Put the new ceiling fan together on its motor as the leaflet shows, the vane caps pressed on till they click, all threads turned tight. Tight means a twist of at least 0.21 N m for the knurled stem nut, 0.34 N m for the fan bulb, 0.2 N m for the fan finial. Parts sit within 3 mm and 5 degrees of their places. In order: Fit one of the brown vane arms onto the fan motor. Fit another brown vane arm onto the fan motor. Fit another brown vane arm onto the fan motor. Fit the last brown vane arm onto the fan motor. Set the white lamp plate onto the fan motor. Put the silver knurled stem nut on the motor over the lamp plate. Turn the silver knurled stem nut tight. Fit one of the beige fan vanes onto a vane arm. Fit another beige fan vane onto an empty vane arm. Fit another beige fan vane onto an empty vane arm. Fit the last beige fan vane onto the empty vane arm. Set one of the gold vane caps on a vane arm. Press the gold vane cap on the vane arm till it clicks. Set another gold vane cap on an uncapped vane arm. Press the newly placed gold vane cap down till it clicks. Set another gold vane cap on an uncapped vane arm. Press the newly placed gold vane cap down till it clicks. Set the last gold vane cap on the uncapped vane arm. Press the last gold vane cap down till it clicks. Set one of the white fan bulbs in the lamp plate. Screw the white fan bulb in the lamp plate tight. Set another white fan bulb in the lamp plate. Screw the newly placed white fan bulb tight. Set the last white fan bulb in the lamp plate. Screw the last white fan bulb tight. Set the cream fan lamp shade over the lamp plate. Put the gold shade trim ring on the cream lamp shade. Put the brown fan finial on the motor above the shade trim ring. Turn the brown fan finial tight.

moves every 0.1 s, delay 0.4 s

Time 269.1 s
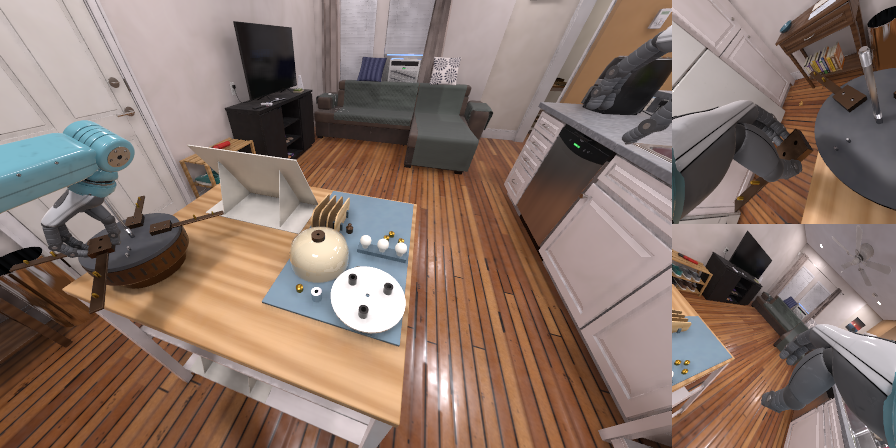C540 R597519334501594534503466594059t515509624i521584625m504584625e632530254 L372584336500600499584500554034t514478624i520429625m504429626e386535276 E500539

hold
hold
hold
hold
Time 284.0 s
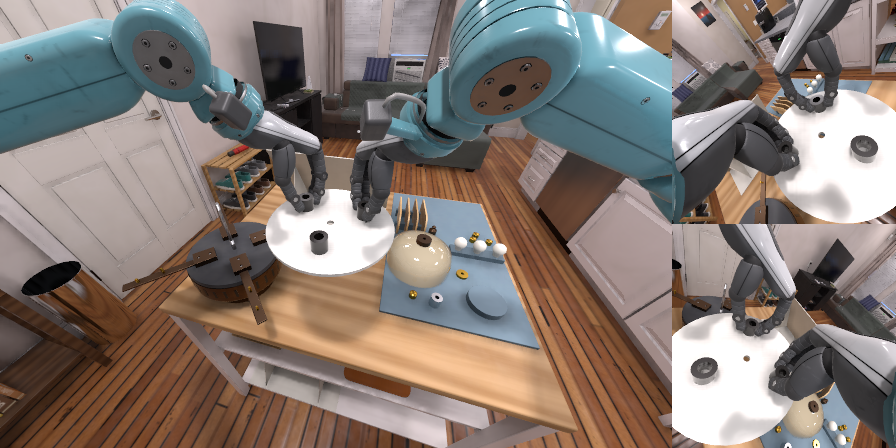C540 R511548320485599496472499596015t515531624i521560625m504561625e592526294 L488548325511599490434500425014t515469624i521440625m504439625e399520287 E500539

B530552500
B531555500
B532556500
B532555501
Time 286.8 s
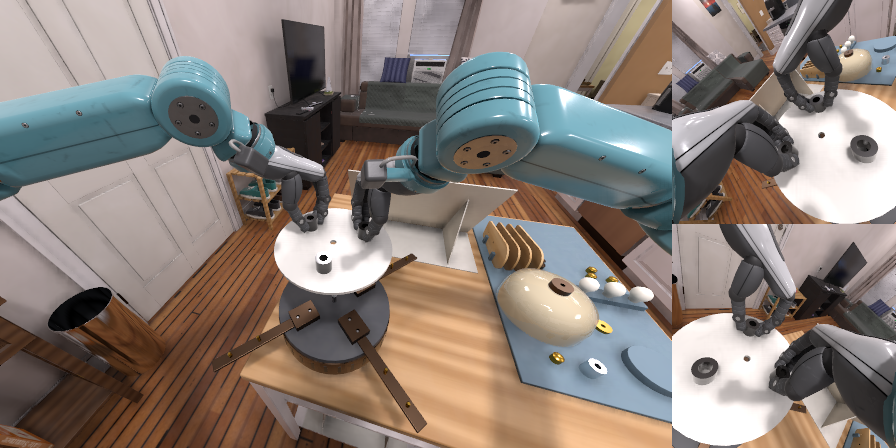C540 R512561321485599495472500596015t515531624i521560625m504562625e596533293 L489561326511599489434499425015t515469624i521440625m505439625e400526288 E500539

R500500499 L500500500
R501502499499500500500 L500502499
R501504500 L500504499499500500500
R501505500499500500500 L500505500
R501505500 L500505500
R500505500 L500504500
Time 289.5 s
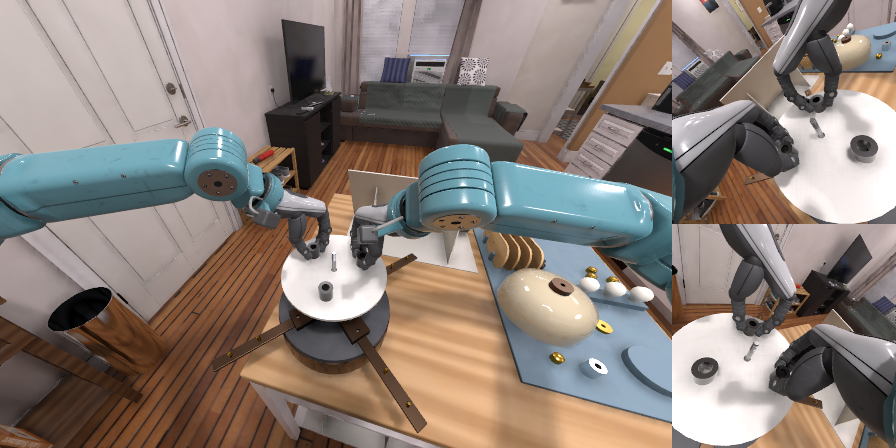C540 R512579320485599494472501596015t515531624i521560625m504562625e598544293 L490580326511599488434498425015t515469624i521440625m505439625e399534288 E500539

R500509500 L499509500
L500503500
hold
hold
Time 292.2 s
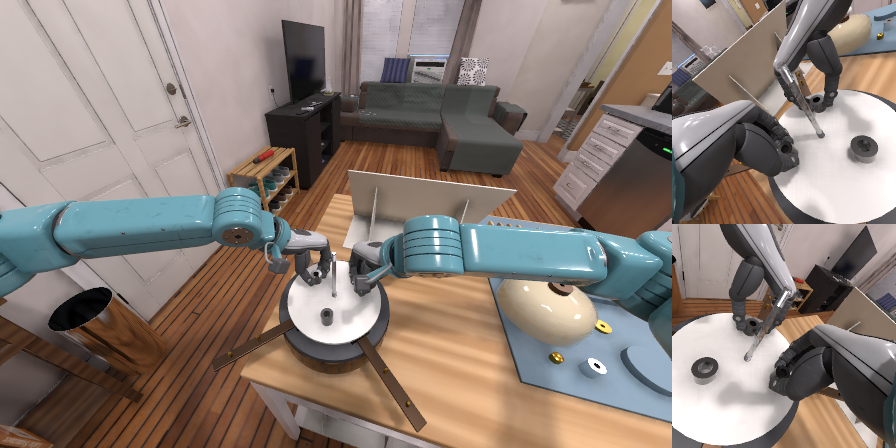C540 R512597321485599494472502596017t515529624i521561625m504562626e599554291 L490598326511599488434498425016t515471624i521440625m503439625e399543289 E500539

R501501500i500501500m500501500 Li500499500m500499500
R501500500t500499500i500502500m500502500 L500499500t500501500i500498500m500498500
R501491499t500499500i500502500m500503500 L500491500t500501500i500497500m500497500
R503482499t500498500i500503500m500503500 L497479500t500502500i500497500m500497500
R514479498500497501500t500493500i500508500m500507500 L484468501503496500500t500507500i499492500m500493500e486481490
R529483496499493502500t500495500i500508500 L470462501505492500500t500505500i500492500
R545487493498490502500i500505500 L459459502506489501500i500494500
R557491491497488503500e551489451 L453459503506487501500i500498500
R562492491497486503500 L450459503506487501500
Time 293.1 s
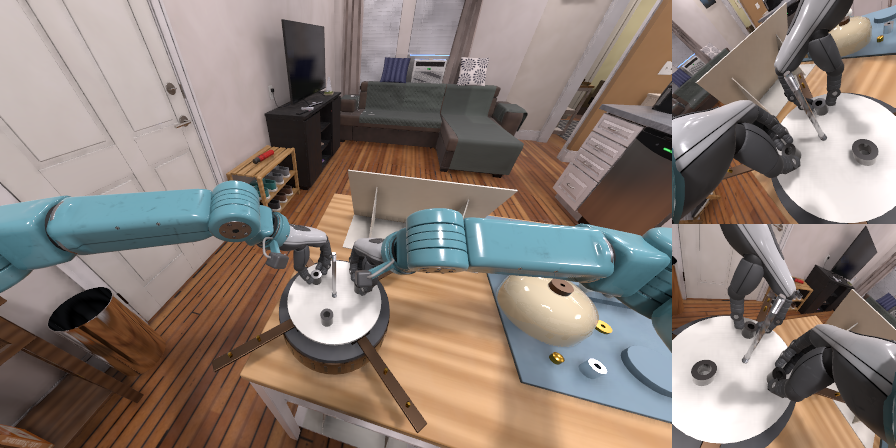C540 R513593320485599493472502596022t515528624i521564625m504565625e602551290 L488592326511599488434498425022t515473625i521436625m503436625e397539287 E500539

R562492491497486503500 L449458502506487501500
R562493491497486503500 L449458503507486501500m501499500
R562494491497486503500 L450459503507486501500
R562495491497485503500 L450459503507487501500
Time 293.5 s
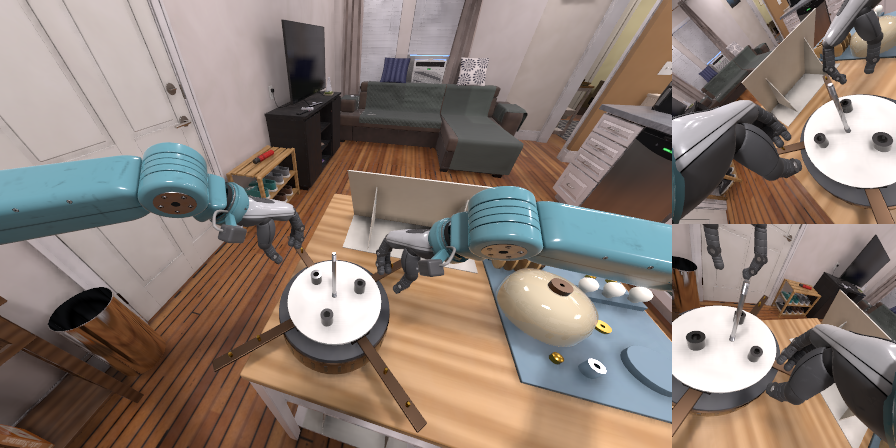C540 R533588317483598488457504590032t515523624i521571626m504571626e623546271 L470575327512599499448505415032t515477624i521429625m503430625e384532275 E500539

R562498491497485503500 L450459503507487501500e486493470
R562505491497485503500 L450459504506486501500e489494475
R561510491497485503500 L450459504506486501500e491496478
R560515491496485503500 L451459503507487501500
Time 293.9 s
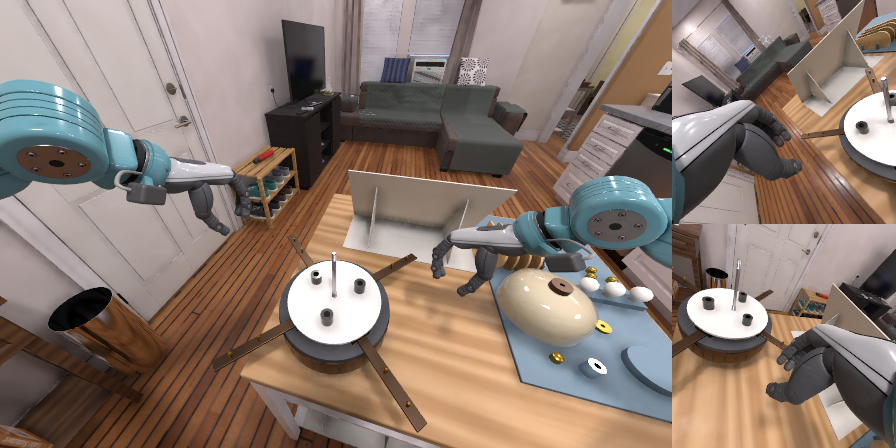C540 R557585314481597482442504581033t515523624i521571625m504571626e632544253 L451559329510599510464513408033t515477624i521429625m504430625e376530264 E500539

R559518491497485503500 L451459503507487501500
R559520492497485503500 L453461503507487501500
R559520492497485502500 L456464503506488501500
R559520492497485502500 L466472503505490501500
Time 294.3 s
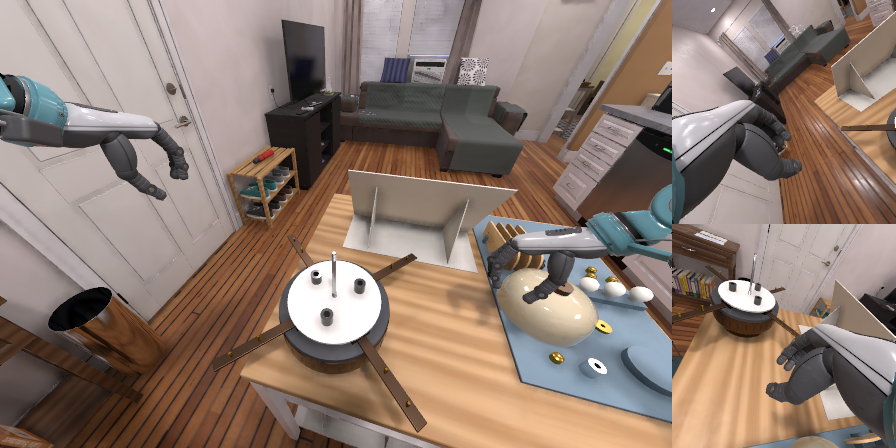C540 R586587310481594473424504565033t515523624i521571625m504571626e635543241 L427539331506597523485523404033t515477624i521429625m504429625e370528250 E500539

R558520491497485502500 L478482502503493500500
R552519492497486502500 L489491501
R543518494497488501500e486509539
R526519497498493500500
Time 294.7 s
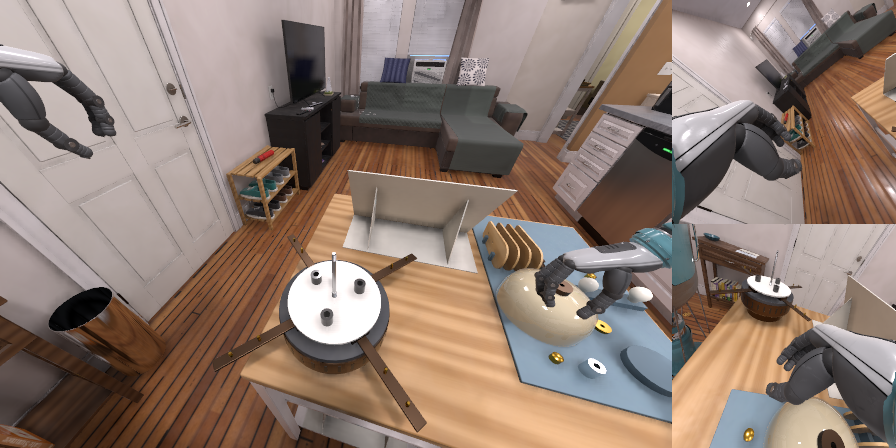C540 R612595306483592466412502548033t515523624i521571625m504571626e634546246 L407523332500595533502533405033t515477624i521429625m504429625e369527247 E500539

R511519499499496499500
R502514500
R500506500499499499500
hold
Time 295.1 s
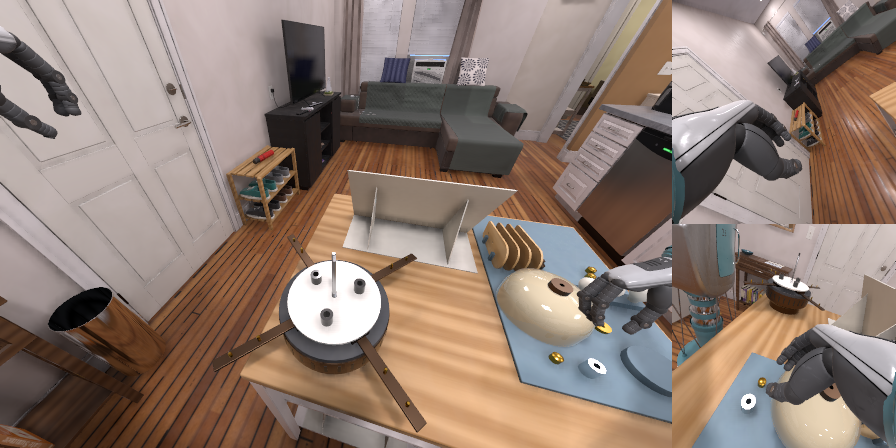C540 R633602303485590460405499533033t515523624i521571625m504571626e629550259 L403519332498594534506534406033t515477624i521429625m504429625e370527247 E500539

hold
hold
R498505497t500498500i500501500m500501500
R496511491
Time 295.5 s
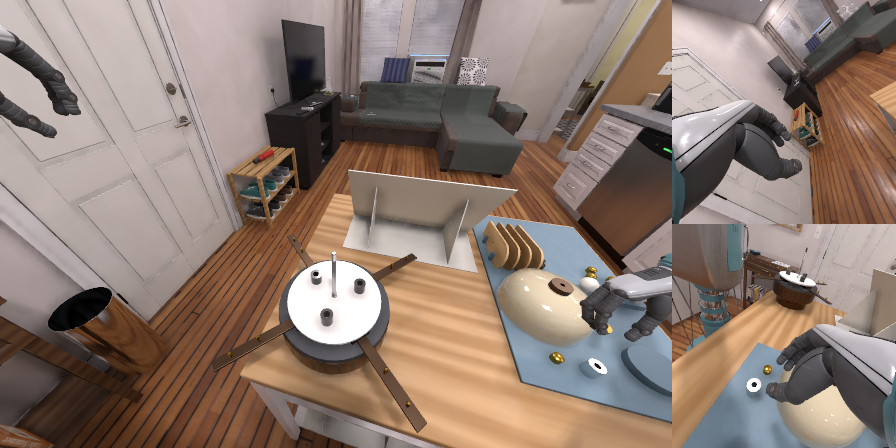C540 R634607302486590459405499530033t515523624i521571625m504571626e628552261 L403519332498594534506534406033t515477624i521429625m504429625e370527247 E500539

R495519484
R494526480i500501500
R495528483
R497527490500500499500
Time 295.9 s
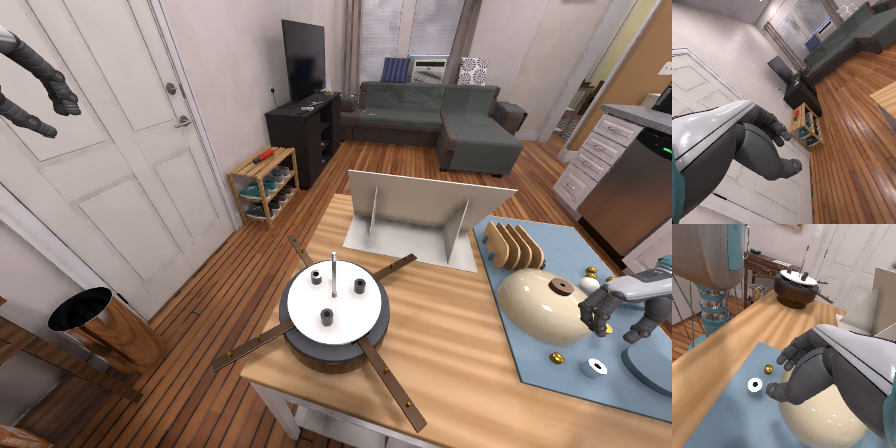C540 R634608301487590459405500530034t515523624i521571625m504571626e628552260 L403519332498594534506534406033t515477624i521429625m504429625e370527247 E500539

R498523496
R499517499500500500500
R500509500
hold
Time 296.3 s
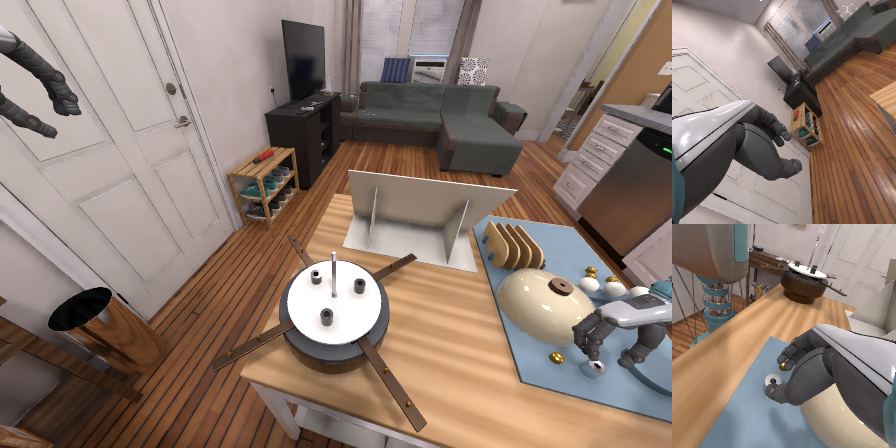C540 R631620294487590459405500530035t515522624i521572626m504572626e631554252 L403519332498594534506534406033t515477624i521429625m504429625e370527247 E500539

hold
hold
hold
Rt500505500i500494500m500494500
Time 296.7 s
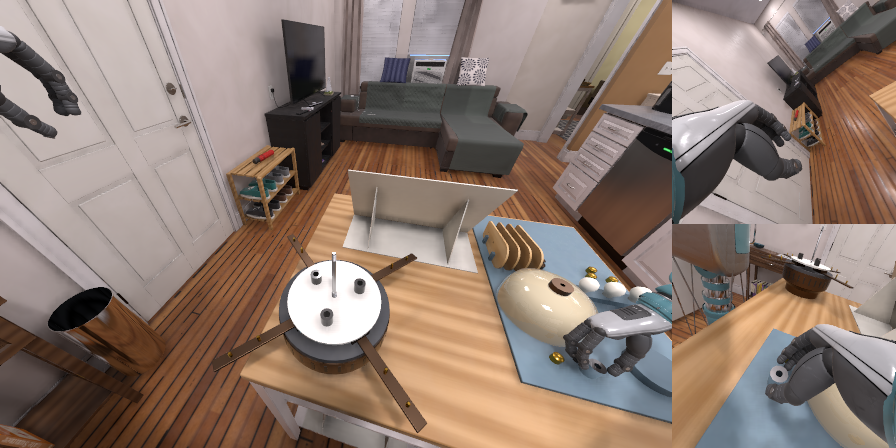C540 R631625294487590458405500530035t515522624i521572626m504572626e630556253 L403519332498594534506534406033t515477624i521429625m504429625e370527247 E500539

hold
Rm500494500
Rt500504500i500494500m500494500
Rt500504500i500494500m500494500
Rt500501500i500494500m500494500
Rt500504499i500498499m500499499
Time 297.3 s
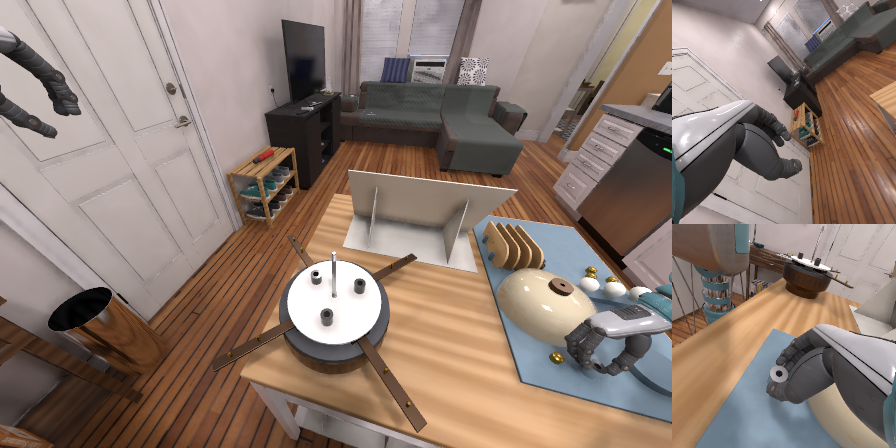C540 R631625294487590459405500530027t515525624i521567626m504567626e630556253 L403519332498594534506534406033t515477624i521429625m504429625e370527247 E500539

Rt501510497i500496498m500499498
Rt501516496i499493497m501498498
Rt501515496i499492497m501496498
R500498500i499490497m501495498
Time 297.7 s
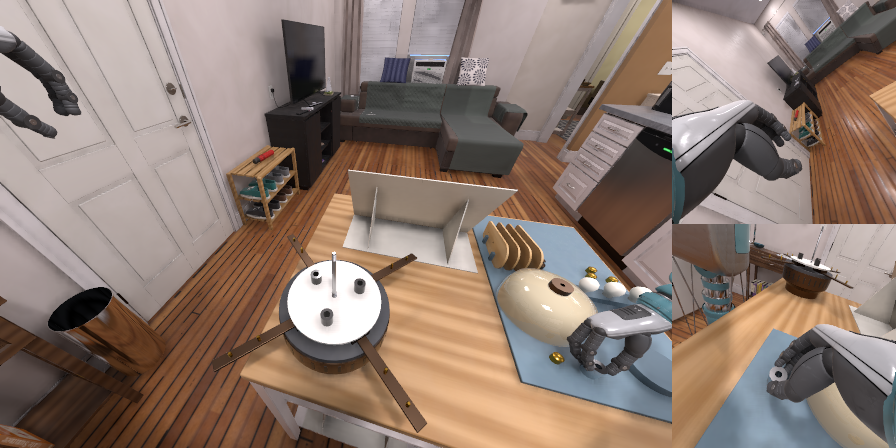C540 R631625294487590459405500530022t515525625i521563626m504562626e630556253 L403519332498594534506534406033t515477624i521429625m504429625e370527247 E500539

R500490500
R497480500500499500500
R484474503500497500500
R468472506500494500500
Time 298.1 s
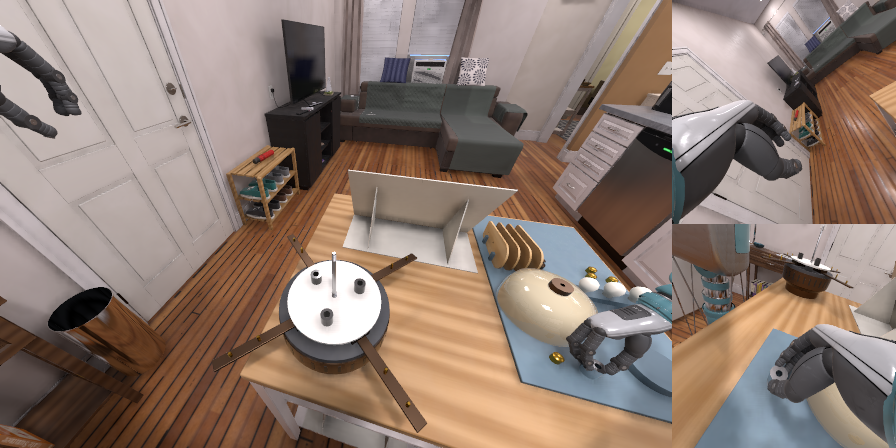C540 R631624294487590459405500530020t515528624i521564625m504563625e630556253 L403519332498594534506534406033t515477624i521429625m504429625e370527247 E500539

R453471509500491500500
R444472510499489501500
R440472511500489501500e498494510
R440472511500489501500
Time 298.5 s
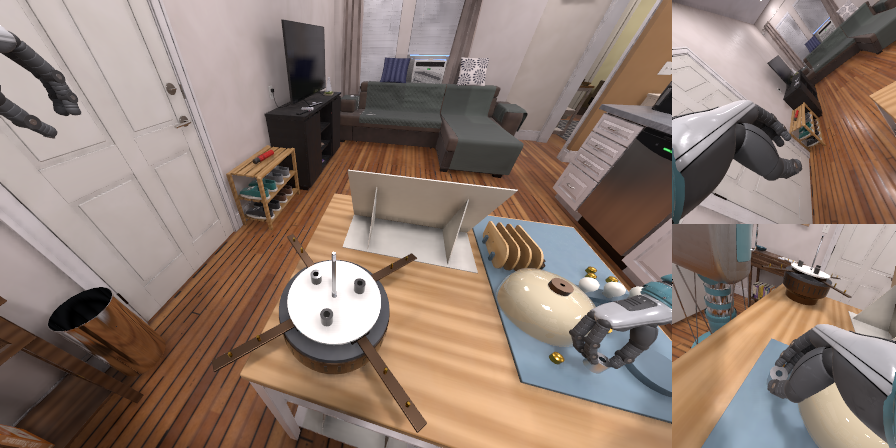C540 R624615295490590458403501526020t515528624i521563625m504563625e633552249 L403519332498594534506534406033t515477624i521429625m504429625e370527247 E500539

R440472511500489501500
R440472511500489501500
R440472511500488501500
R440472511499488500500e481497537
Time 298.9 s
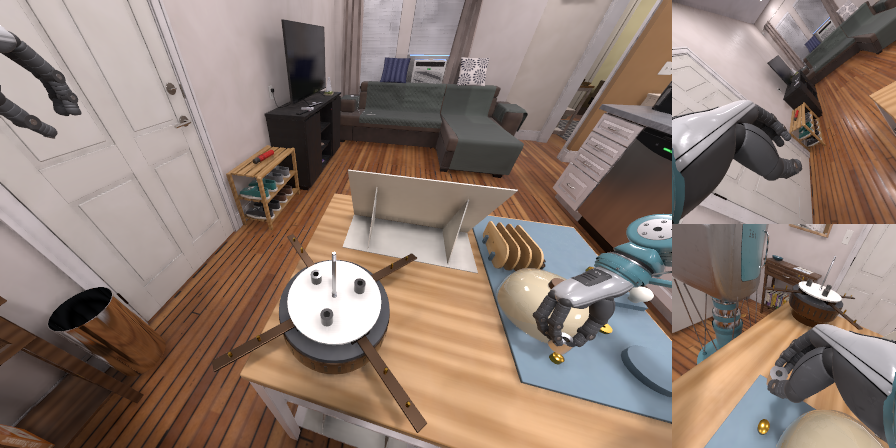C540 R600603299497590457400501509020t515528624i521563625m504563625e632549252 L403519332498594534506534406033t515477624i521429625m504429625e370527247 E500539

R440472511499489500500
R440472511500489501500
R440472511500489501500
R440472511500489501500
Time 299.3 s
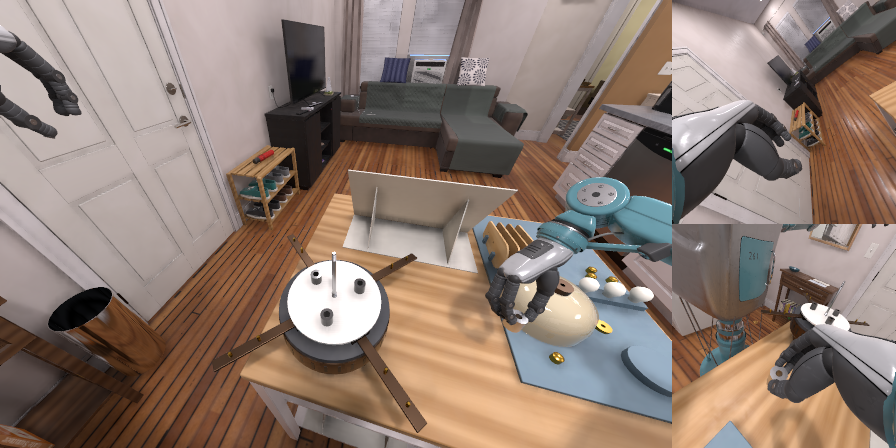C540 R575591303504590457400501492020t515528624i521563625m504563625e626549266 L403519332498594534506534406033t515477624i521429625m504429625e370527247 E500539

R440472511500489501500e455488540
R440472511500489501500e450485537
R441472510500489500500e444485533
R441473510500488500500e438483529
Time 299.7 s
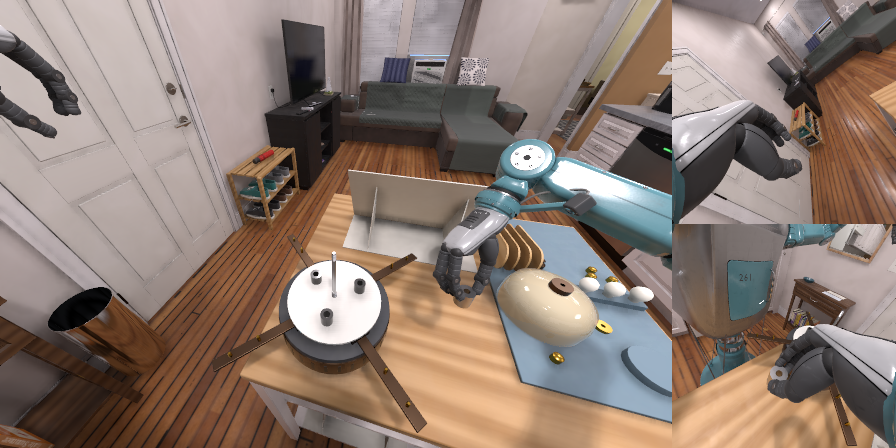C540 R549579308511590458403501475020t515528624i521563625m504563625e611547284 L403519332498594534506534406033t515477624i521429625m504429625e370527247 E500539

R440473510501488501500e433480523
R441473510501489501500e429479516
R448476509501490500500e431479508
R457482507500492500500e438483501
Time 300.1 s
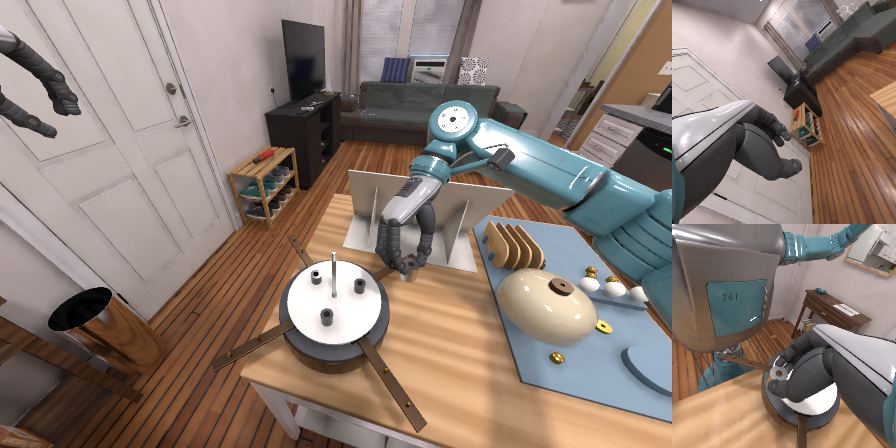C540 R524567312518590460409500459020t515528624i521563625m504563625e586540298 L403519332498594534506534406033t515477624i521429625m504429625e370527247 E500539

R473495504500495500500e461492498
R488506502
R497508501
hold
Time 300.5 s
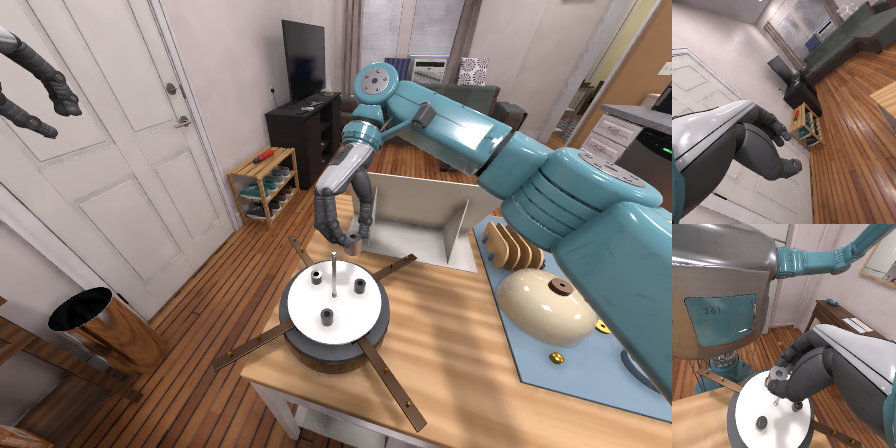C540 R502557316524590463416500446020t515528624i521563625m504563625e558532302 L403519332498594534506534406033t515477624i521429625m504429625e370527247 E500539

hold
R500500500
hold
hold
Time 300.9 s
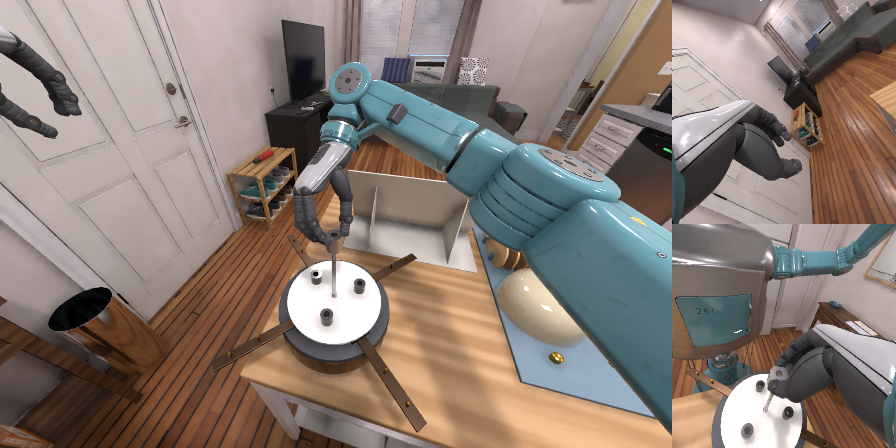C540 R499559317524590464417500444020t515528624i521563625m504563625e553533302 L403519332498594534506534406033t515477624i521429625m504429625e369527247 E500539

R500506501501500501500
R500513501502500502500
R500520501
R500525500
R500527500
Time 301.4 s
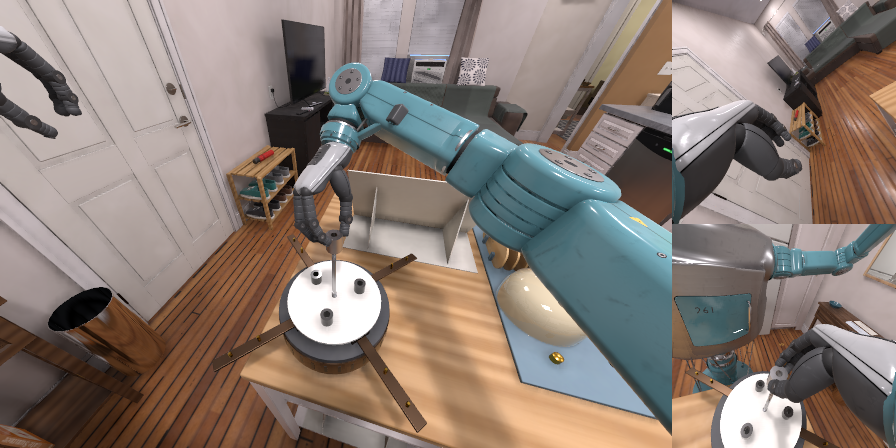C540 R499560317524590464417500445020t515528624i521563625m504563625e554533302 L403519332498594534506534406033t515477624i521429625m504429625e370527247 E500539

R500527500
R500528500
R500528500e503511500
R500527500
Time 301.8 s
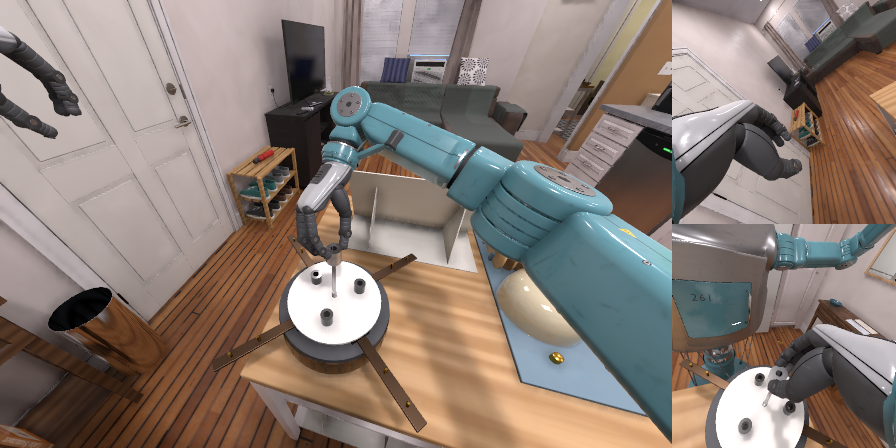C540 R499570317523591465417500445020t515528624i521563625m504563625e556539302 L403519332498594534506534406033t515477624i521429625m504429625e370527247 E500539

R500526500
R500523500
R500517501501500500500
R500509501
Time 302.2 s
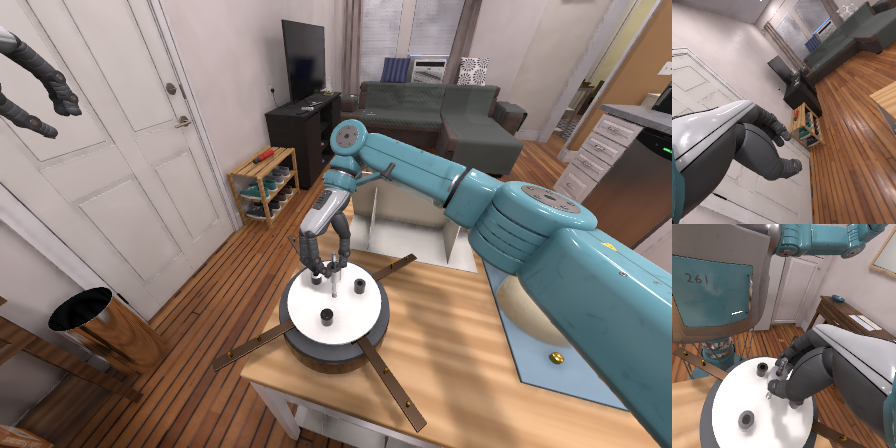C540 R499580317523591465417500445020t515528624i521563625m504563625e557544302 L403519332498594534506534406033t515477624i521429625m504429625e370527247 E500539

hold
hold
hold
hold
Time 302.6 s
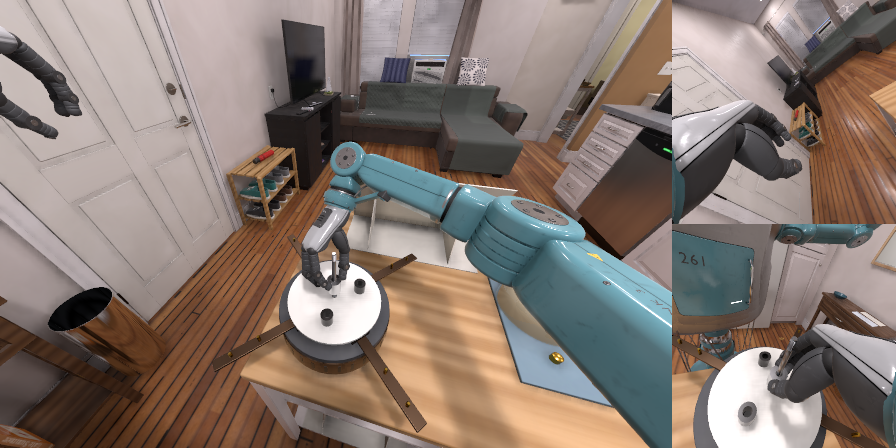C540 R499589317523591466417500445020t515528624i521563625m504563625e557549302 L403520332498594534506534406033t515477624i521429625m504429625e370527247 E500539

R500501499
R500503500
R500504500
R500504500
R500504500
R500505500
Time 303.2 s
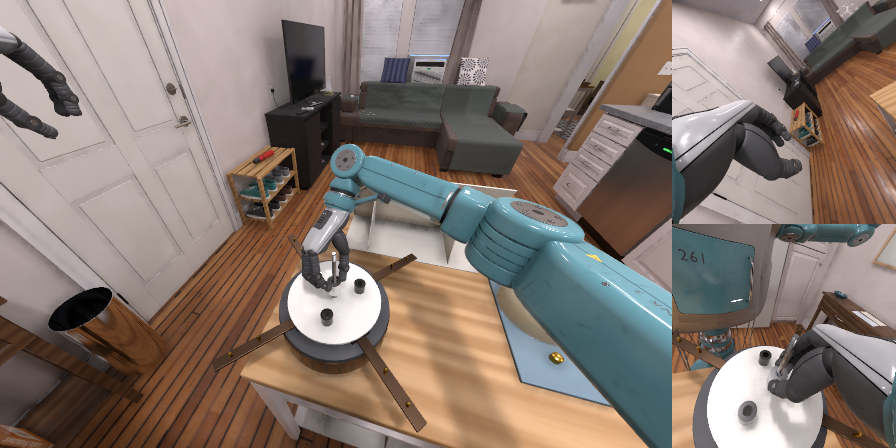C540 R499589317523591466417500444020t515528624i521563625m504563625e558549302 L403520332498594534506534406033t515477624i521429625m504429625e370527247 E500539

R500505500
R500504500
R500503500
hold
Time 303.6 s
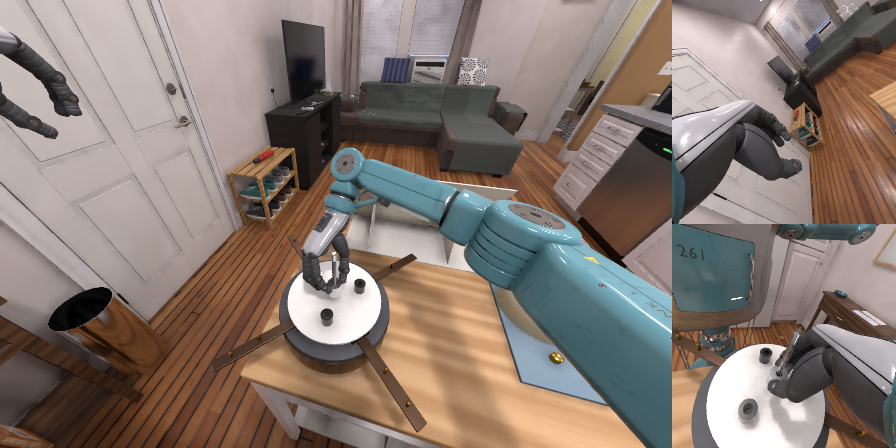C540 R499591317523591466417500444020t515528624i521563625m504563625e557550302 L403520332498594534506534406033t515477624i521429625m504429625e370527247 E500539

R500500500
hold
hold
hold
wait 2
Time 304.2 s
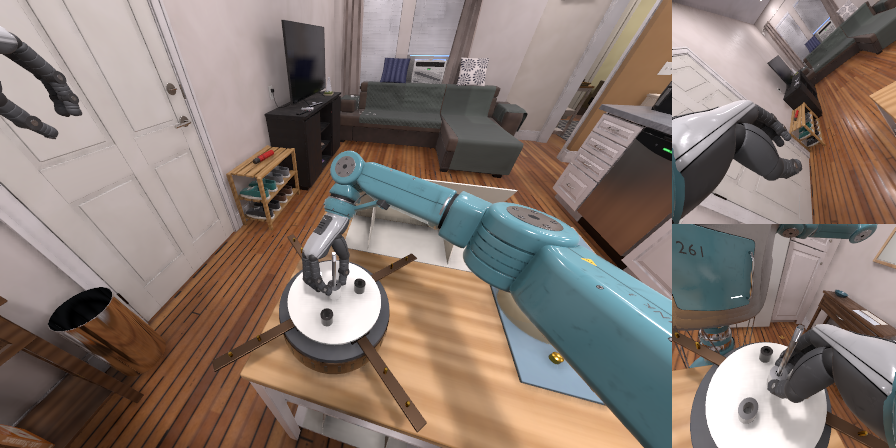C540 R499592317523591466417500444020t515528624i521563625m505563625e557551302 L403520332498594534506534406033t515477624i521429625m504429625e370527247 E500539

R501500501500513500500
R502500501500529500500
R503501502500542500500t502515496m499496499
R504501502500550500500e567503487
R505501501500554500500e567495482
R504501500500554500500e558484480
R504501499500547500500e542478483
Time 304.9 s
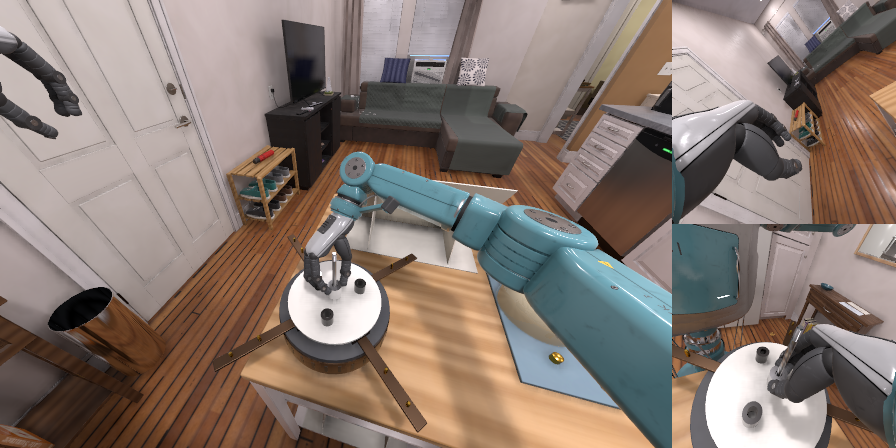C540 R499592317513591462405501469020t515528624i521563625m505563625e572553301 L403519332498594534506534406033t515477624i521429625m504429625e370527247 E500539

R503500499500539501500
R502501499500534500500
R502501498500534500500e509485495
R502501498499535500500
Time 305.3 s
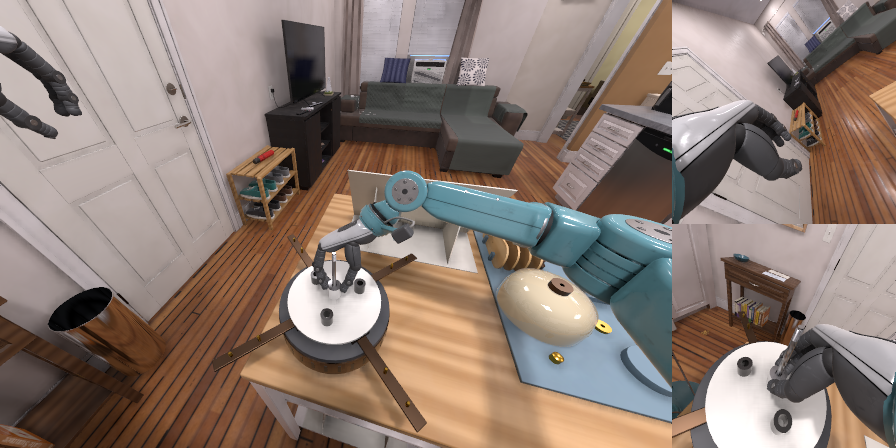C540 R499593317483592463410501544020t516528624i521563625m503562625e596548294 L403519332498594534505534406033t515477624i521429625m504429625e369527247 E500539

R501501498499535500500
R501501497500541499500t500514496i500490497
R500501497500549500500e468510517
R500501497500553500500
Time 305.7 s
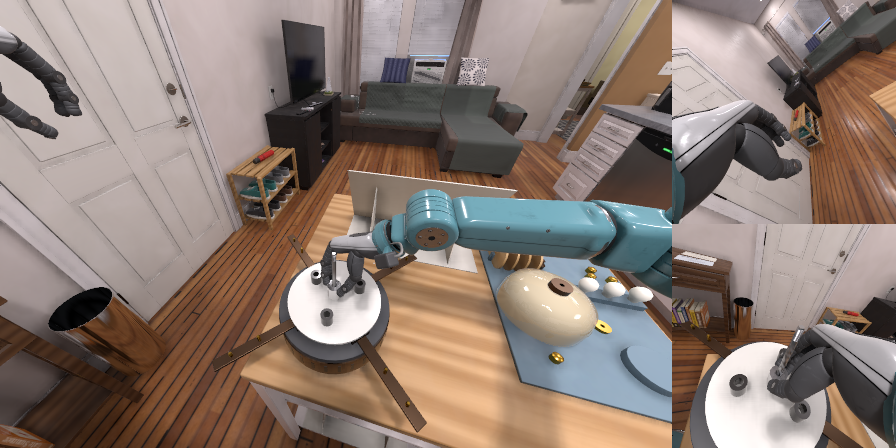C540 R500593317467592477443500582020t516528624i521564625m503562625e601542291 L403520332498594534506534406033t515477624i521429625m504429625e370527247 E500539

R499501497500552500500e441509522
R499500498500545499500
R499500498500536499500
R499500499500524499500
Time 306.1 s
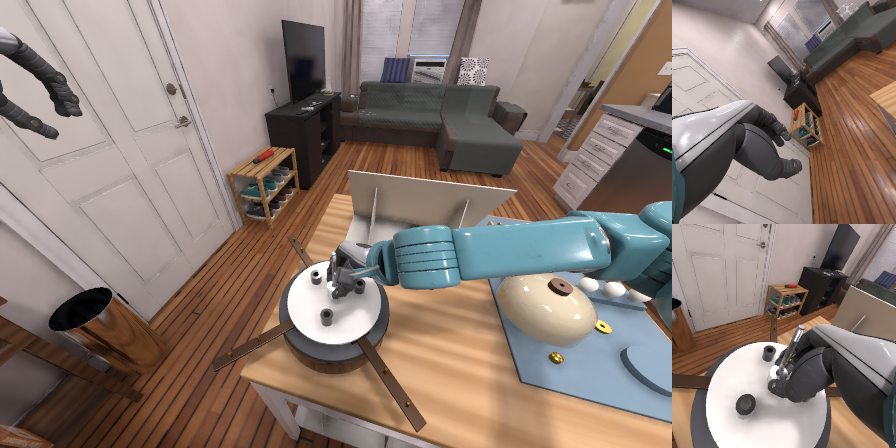C540 R499593317460591496493501600020t515529624i522564625m503563625e594545295 L403520332498594534506534406033t515477624i521429625m504429625e369527247 E500539

hold
Rt503514496i499491497
hold
Rt503513497
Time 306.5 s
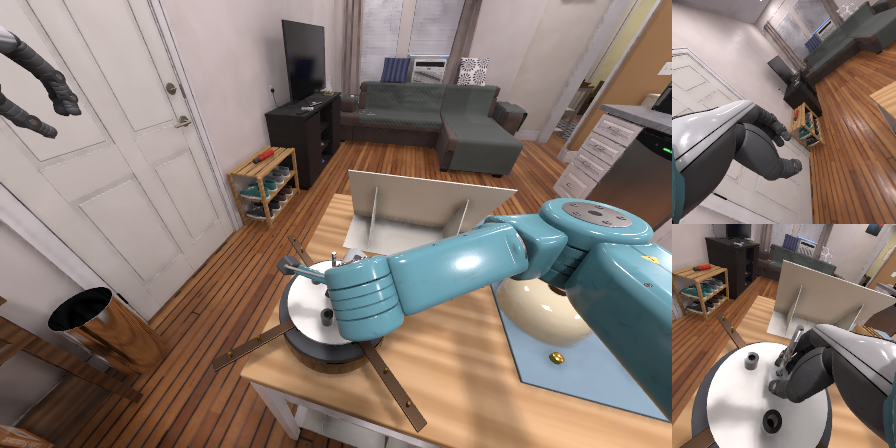C540 R500592317465591522554501584020t514528624i522563625m503563625e573549301 L403519332498594534506534406033t515477624i521429625m504429625e370527247 E500539

Rt501506499i500496499m500498500
Rt499500500i501500500m500501500
R501501501500492500500t500499500i500501500
R501501502500479501500t500499500i500502500m500502500e530491496
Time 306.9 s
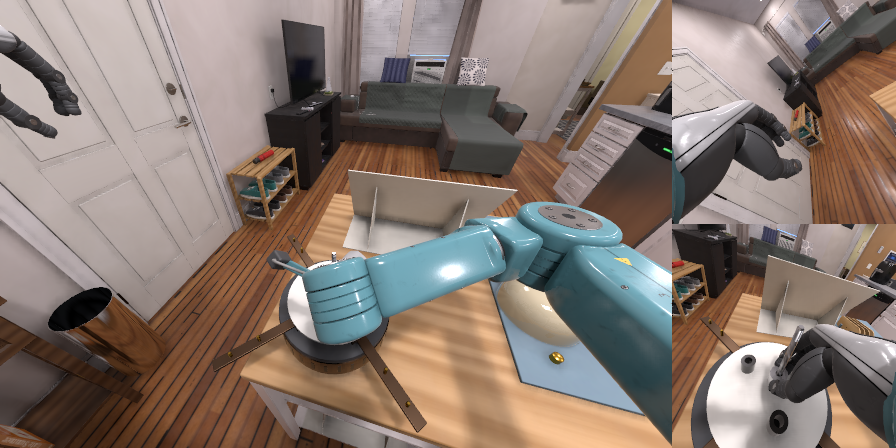C540 R499592317468591525562501579020t514528624i522563625m503563625e569550302 L403519332498594534506534406033t515477624i521429625m504429625e370527247 E500539

R501501502500464502500t500498500i500502500m500503500
R501501503500452502500t500497500i500504500m500504500
R501500503500447502500i500503500e562491476
R500500502500447502500t500499500i500503500m500504500
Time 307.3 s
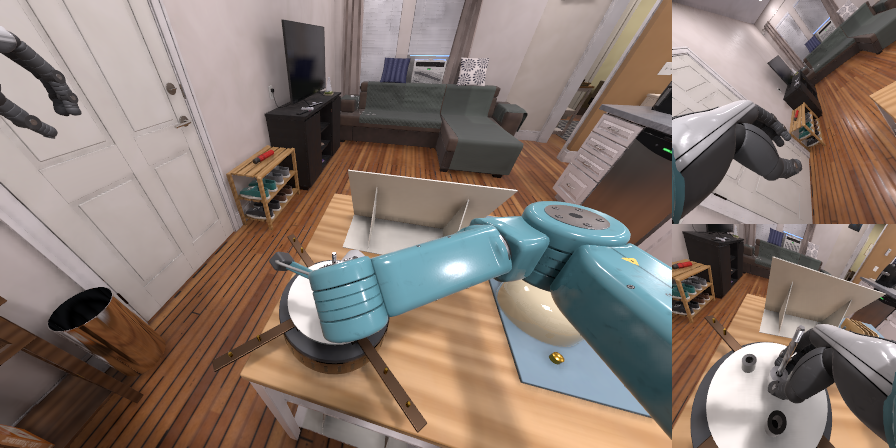C540 R500592317466591522555501584023t514526624i522565625m503564626e571550302 L403519332498594534506534406033t515477624i521429625m504429625e370527247 E500539

R499500502501451502500t501500500i499501500e531483484
R499499503501460502500i499501500m501502500
R499498504500466502500m501500500
R499499503500469501500
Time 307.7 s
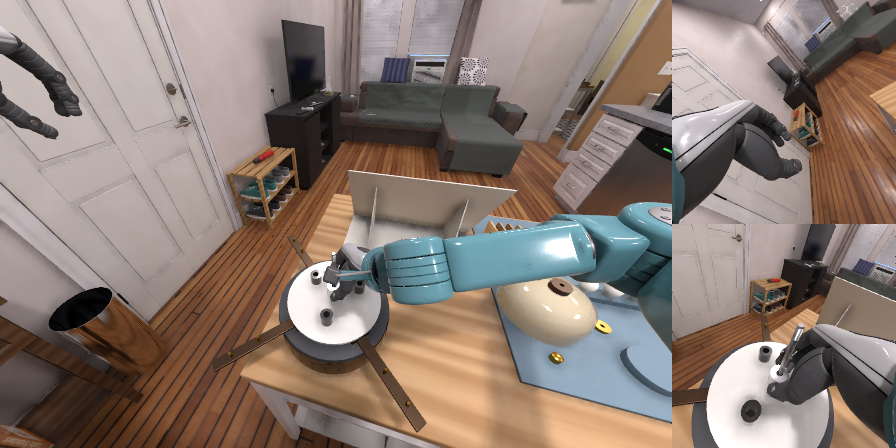C540 R499593317459591490480502598030t514524624i522568625m503568626e597545293 L403520332498594534506534406033t515477624i521429625m504429625e369527247 E500539

R499499503500469501500e491499505
R498500502500468500500
R497500501500467500500
R497501500500462500500
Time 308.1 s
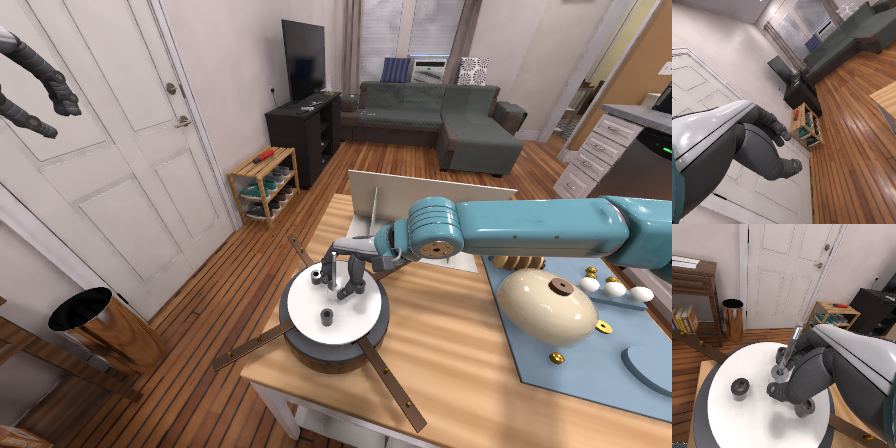C540 R499593317468590471433500574031t514524624i521569625m504570626e600539292 L403519332498594534506534406033t515477624i521429625m504429625e370527247 E500539

R497500500500454501500e456517518
R496499499500447501500
R496499499501444501500
R496500499501448500500
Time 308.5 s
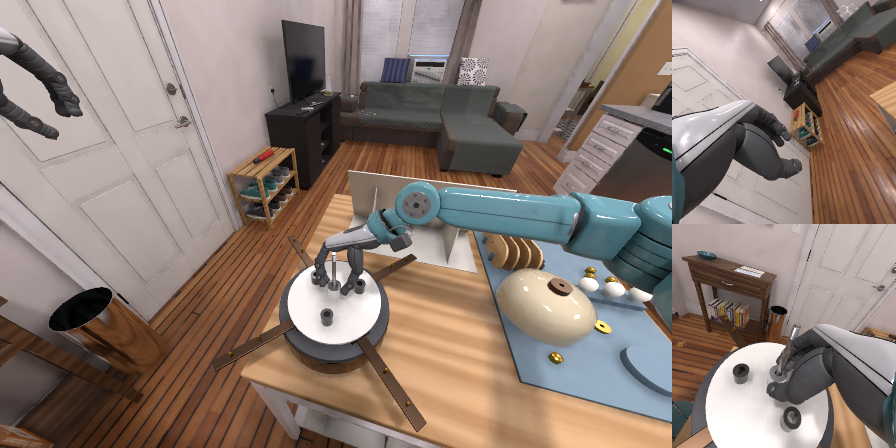C540 R499593318483590460409501541031t515524624i521569625m504569626e595544295 L403520332498594534506534406033t515477624i521429625m504429625e369527247 E500539

R497500498500458499500
R499500499500471499500
R501500500501486499500
hold
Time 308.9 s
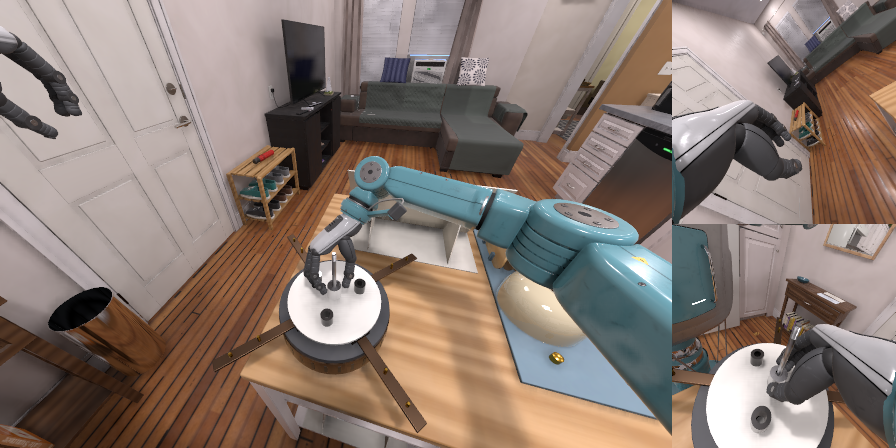C540 R499593317513590459406499467031t515524624i521569625m504569626e571549301 L403519332498594534506534406033t515477624i521429625m504429625e370527247 E500539

hold
hold
Rt501505500i500495500m500494500
hold
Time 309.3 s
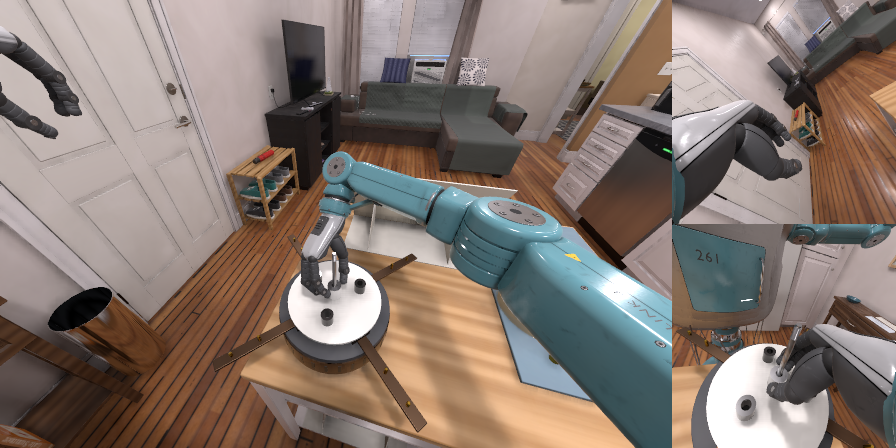C540 R499592317527590466423499436031t515524624i521569625m504569626e551548302 L403519332498594534506534406033t515477624i521429625m504429625e370527247 E500539

Ri500495500m500494500
Rt500501500i500494500
Rt500502499i500497499m500498499
R500501500500503500500t501508498i500495498m500496498e504497501
R501501501500514500500t501514496i499492497m500495497
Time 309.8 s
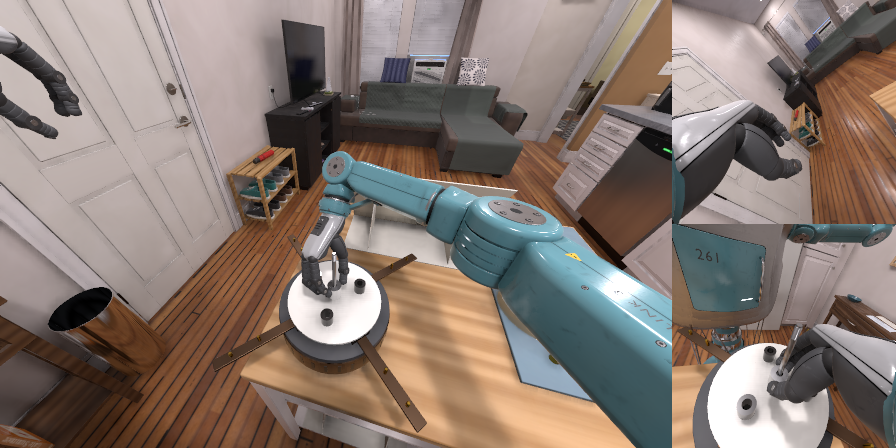C540 R499593317527590466423500436023t515527624i521565626m504565626e551548302 L403519332498594534506534406033t515477624i521429625m504429625e370527247 E500539

R502500502500527500500t501513497i499494498m500496498
R503500502500541500500t501510498
R504500502500551500500t501511497e575500491
R504500501500556501500t501512497i500492498e575493484
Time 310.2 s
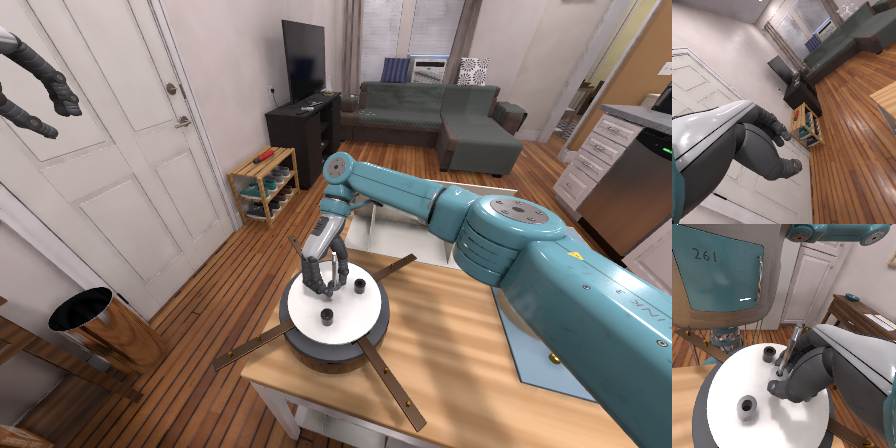C540 R499593317525590464418500443021t515528624i521564625m504564625e555548302 L403520332498594534506534406033t515477624i521429625m504429625e370527247 E500539

R504500501500555501500t501513497m500495499e564485480
R503500500500546501500e546478482
R502500500500536501500
R502500500500531500500e517470490
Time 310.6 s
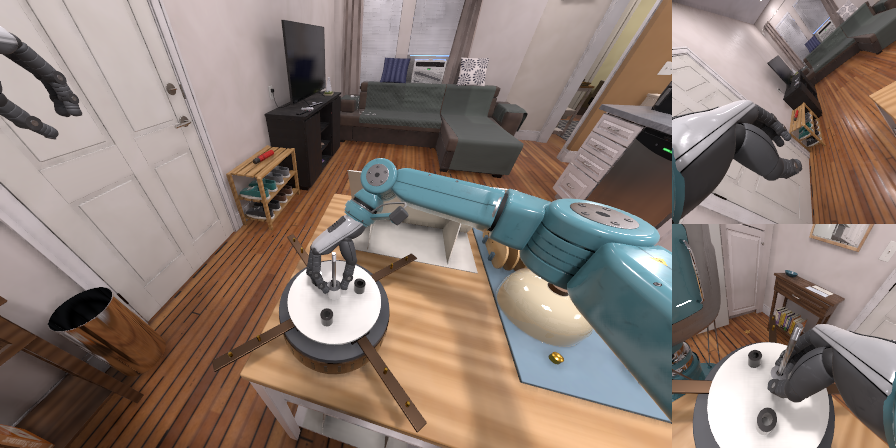C540 R499593317502590457400501497020t516529624i521564625m504564625e576548301 L403519332498594534506534406033t515477624i521429625m504429625e369527247 E500539

R502500499500529500500t500512496i499493498
R502501498500528500500t500514496e507483494
R502501498499527501500t500510497i499495498m501497498
R501501499499527501500m501496498
